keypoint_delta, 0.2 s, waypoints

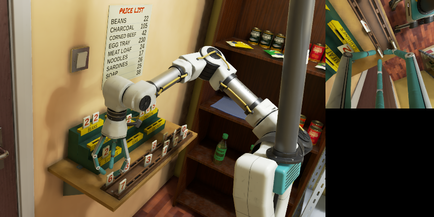R -68 641 812, 0 100 0, 2 0 -100, 28, tips 0 -21 199, 18 10 199, -17 10 199. Base. Camera 711, 7 43 90, 99 -17 0

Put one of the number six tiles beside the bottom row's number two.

R499515501500499490498499508t500504500i496498500m504498500
